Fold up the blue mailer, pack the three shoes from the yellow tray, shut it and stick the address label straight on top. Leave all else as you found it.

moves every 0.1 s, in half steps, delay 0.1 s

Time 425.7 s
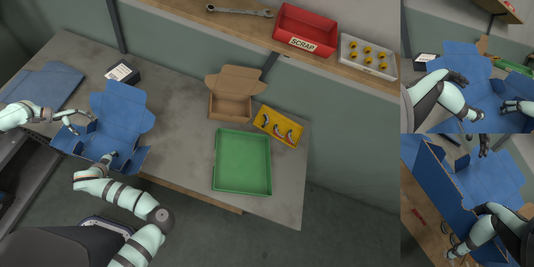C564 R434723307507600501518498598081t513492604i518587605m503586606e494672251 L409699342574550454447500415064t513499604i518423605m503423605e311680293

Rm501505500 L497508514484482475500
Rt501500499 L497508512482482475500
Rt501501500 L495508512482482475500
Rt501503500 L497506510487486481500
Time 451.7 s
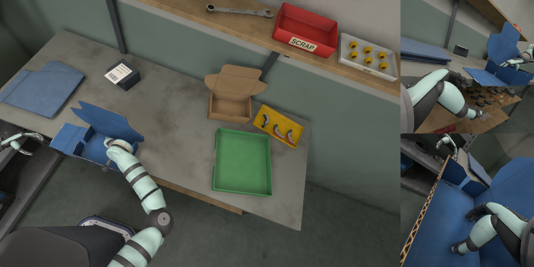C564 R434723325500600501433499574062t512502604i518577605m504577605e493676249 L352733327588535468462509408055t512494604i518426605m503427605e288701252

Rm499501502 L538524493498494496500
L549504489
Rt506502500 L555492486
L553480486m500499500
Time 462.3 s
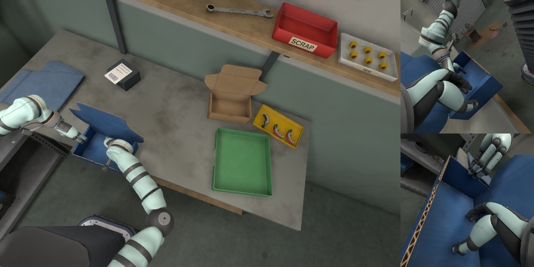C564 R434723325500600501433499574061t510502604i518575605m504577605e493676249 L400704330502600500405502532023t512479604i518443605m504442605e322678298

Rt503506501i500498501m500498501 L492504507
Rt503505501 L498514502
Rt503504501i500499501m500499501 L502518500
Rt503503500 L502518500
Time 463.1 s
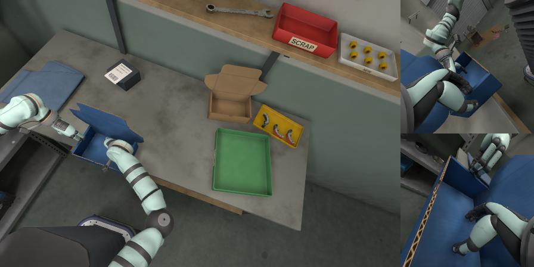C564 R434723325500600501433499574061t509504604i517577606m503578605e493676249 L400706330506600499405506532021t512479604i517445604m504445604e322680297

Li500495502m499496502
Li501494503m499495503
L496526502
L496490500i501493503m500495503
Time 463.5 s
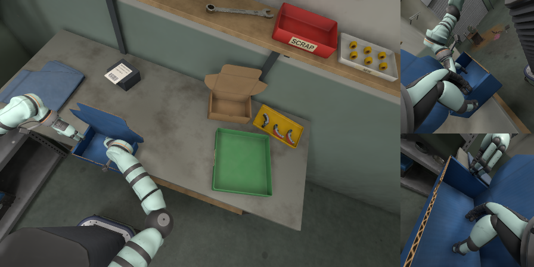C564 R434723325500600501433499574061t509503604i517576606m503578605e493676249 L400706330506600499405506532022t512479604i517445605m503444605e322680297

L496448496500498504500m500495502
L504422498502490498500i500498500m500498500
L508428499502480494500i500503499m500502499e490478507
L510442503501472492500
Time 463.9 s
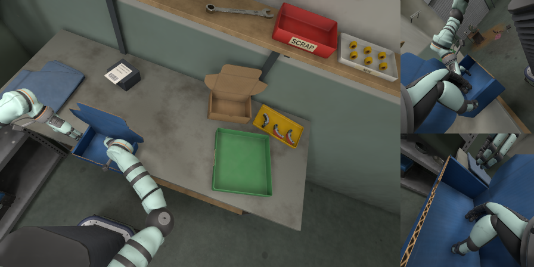C564 R434723325500600501433499574061t510502604i518575606m504577605e493676249 L400694330507600500403507524026t512479604i518440606m503440606e319674299

L513452507501466490500
Rt503501500 L515458507501464488500
L517460507501464488500
L517460507501464488500
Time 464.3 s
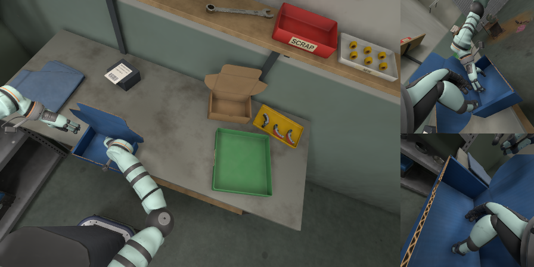C564 R434723325500600501433499574061t510502604i518575606m504577605e493676249 L403685331514599503401514501024t512479604i518442606m503442606e316672299

L517460509503466486500
L515460509503466486500
Ri500501500 L515458507501464488500
Rm500500501 L517458507501464488500e506494504
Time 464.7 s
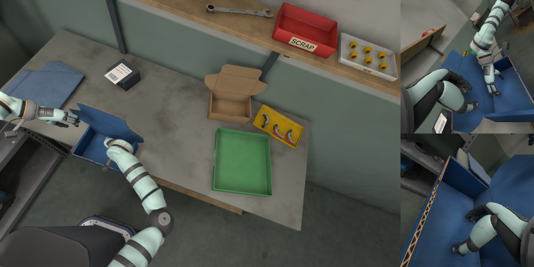C564 R434723325499600501433499574061t510502604i518575606m504577605e493676249 L407675333522597510407524472024t512479604i518442606m503442606e315670299

L517460507501464488500e510496505
L517460507501464488500e513492507
L517460507501464488500
L517458507501464488500
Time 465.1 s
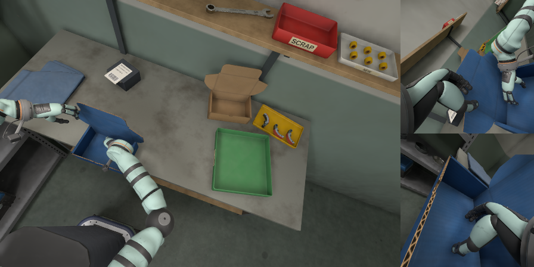C564 R434723325500600501433499574061t510502604i518576606m504577605e493676249 L410667335527595517419532451024t512479604i518442606m503442606e318668301

L517458507503464488500
L517460507503464488500
L517462507501464488500
L515468513499464490500
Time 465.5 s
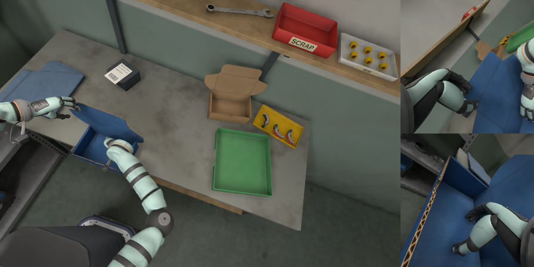C564 R434723325500600501433499574061t510502604i518576606m504577605e493676249 L414657337530591527441540430024t512479604i518442606m503442606e323664303

L515478519498464494500
L516488527494464500500
L514500531490466505500
L512514529492472505500
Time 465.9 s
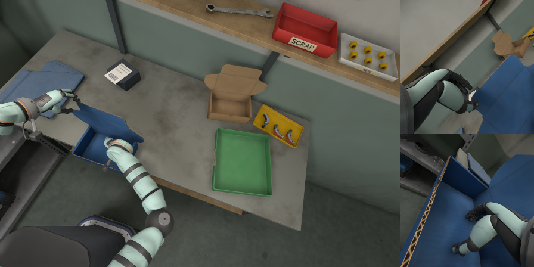C564 R434723325500600501433499574061t510502604i518576606m504577605e493676249 L417655342523593530463537415024t512479604i518442606m503442606e333660306

L510528521494482502500
L505542514498490502500
L500548506500496500500
L500534502
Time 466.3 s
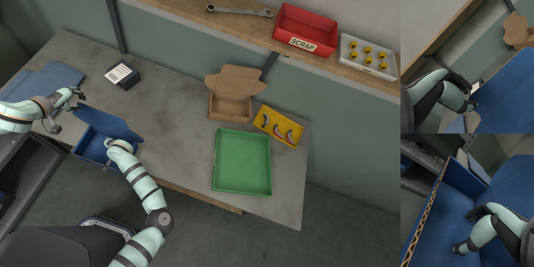C564 R434723325500600501433499574061t510502604i518576606m504577605e493676249 L418663345519594530470534411024t512479604i518442606m503442606e336663305

hold
hold
Li500504500m500503500
Lt500497501i500507500m500506500
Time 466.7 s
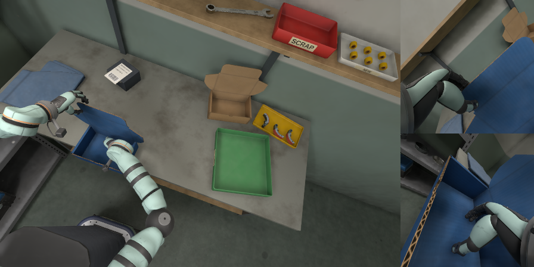C564 R434723325500600501433499574061t510502604i518576606m504577605e493676249 L418665345519593530470535411024t512479604i518442606m503442606e336664305

hold
Lt500496500i500507499m500506499
Lt500494500i500507500m500506500
Lt500494500i500506500m500506500
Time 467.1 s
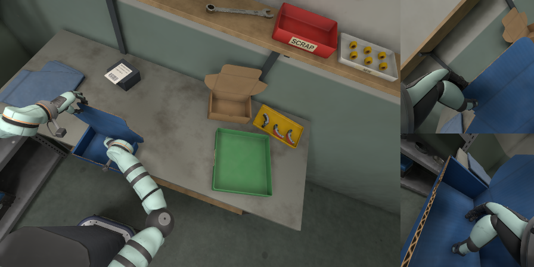C564 R434723325500600501433499574061t510502604i518576606m504577605e493676249 L418665345519593530470535411013t512476605i518450605m503449605e336664305

Lt500495500i500506500m500505500
Lt500494500i500505500m500506500
Lt500494500
Lt501494498i499505498m501502499
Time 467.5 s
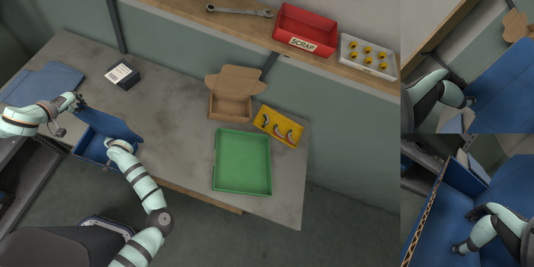C564 R434723325500600501433499574061t510502604i518576606m504577605e493676249 L418665345519593530470535411002t512471605i518455606m503456606e336664305

Lt502482492i498513494m501504497
Lt504470485i498519490m501507495
Lt505466481i498519489m500508495
Lt505466481i499519489m500508495
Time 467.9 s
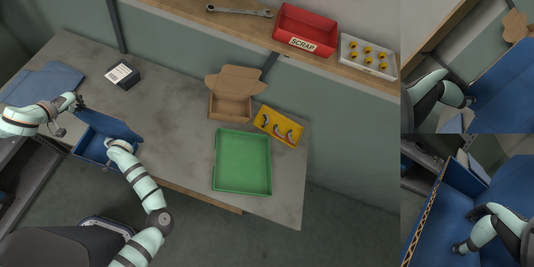C564 R434723325500600501433499574061t510502604i518576606m504577605e493676249 L418665345519594530470534411000t512469604i517459605m504459604e336664305

Lt505467482i498520489m501509495
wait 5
L498498502
hold
hold
L496498498516500495500t504468483
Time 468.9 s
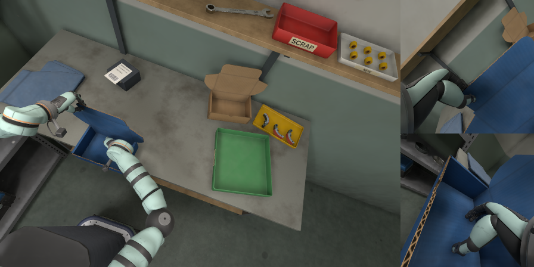C564 R434723325500600501433499574061t510503604i518576606m504577605e493676249 L418665345519594530470534411000t513468604i518459605m502458604e335664305

L495500492529500490500
L493500488535500489500
L493502488537500489500
L493504486537500487500
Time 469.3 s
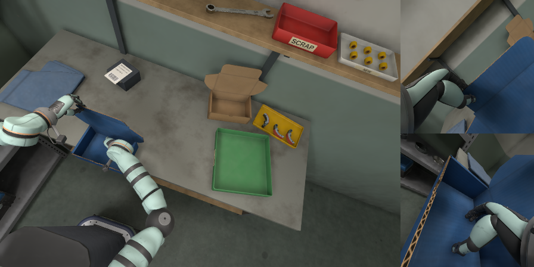C564 R434723325500600501433499574061t510503604i518576606m504577605e493676249 L417665344526582551473556422000t512469604i518459605m502459604e331670303

L493504484537500487500
L493506486537500487500
L493506486537500487500e477526486
L493510486537500487500e477522486
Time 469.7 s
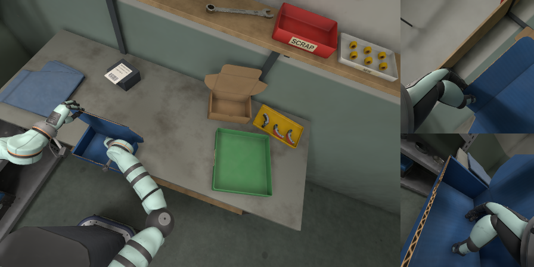C564 R434723325500600501433499574061t510503604i518576606m504577605e493676249 L416666341532567567479574437000t512469604i518459605m502459604e326677299

L493512490537500487500e481524483
L493516492537500487500t503467482m503510494e485526483
L496520494537500487500e489526485
L496526498537500487500e493524484
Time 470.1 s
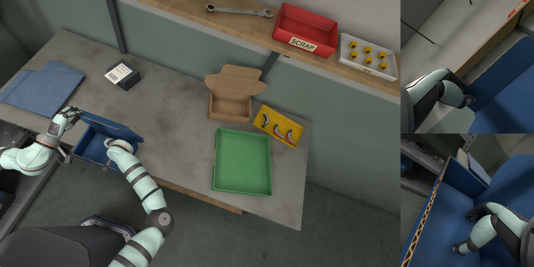C564 R434723325500600501433499574061t510503604i518576606m504578605e493676249 L416668339537544582486590458000t512469604i518459605m502459604e322682296

L498532504537500487500e499524484
L498536506537500489500e505526486
L501542510535500489500e511528485
L501546516535500487500t503470484i497522488m503512493e521528486
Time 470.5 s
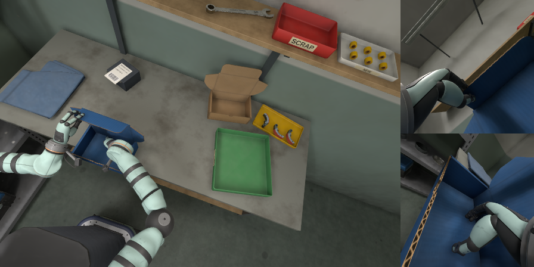C564 R434723325500600501433499574061t510503604i518576606m504578605e493676249 L416673339539513591496599488000t512467604i518458605m502458604e323688293

L503542516529500490500
L498516504504500500500
L495488492476500508500t501476489i498516492m502509495
L493474488465500511500t500491497i499505498m500503499
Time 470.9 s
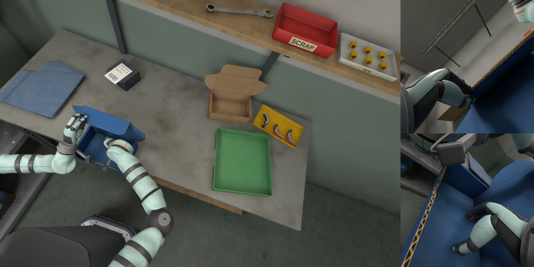C564 R434723325500600501433499574061t510503604i518576606m504578605e493676249 L416676340539507592498600493000t512468604i518459605m504458604e324689292

L493470488463500513500t500500499i500499500m499499500
L495470490465500513500t500500499i500498500m497498500e489480511
L497472492467502510500t500501500i500498500m499498500e495478512
L498482496478502508500t499501500i500498500m499497500
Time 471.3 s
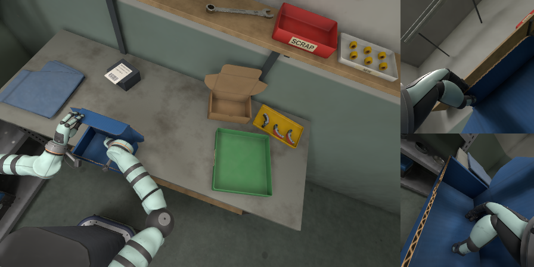C564 R434723325500600501433499574061t510503604i518576606m504577605e493676249 L415670338538534586490594468001t513470604i518456605m502456604e322686294

Lt499505500i500492500m499493500
L500498500t500510500i500486500m500488501
Lt500512500i500485500m501486501
Lt501508500i500490500
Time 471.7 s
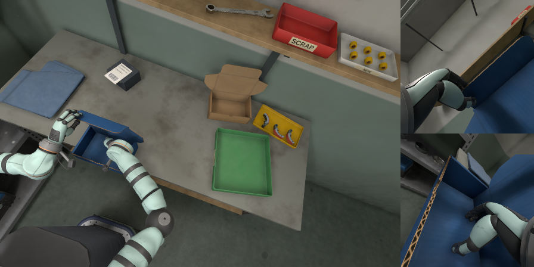C564 R434723325500600501433499574061t510503604i518576606m504577605e493676249 L415670337538537585488593465017t512477604i518446606m502447605e321685294

hold
L502500500t500501500
hold
hold
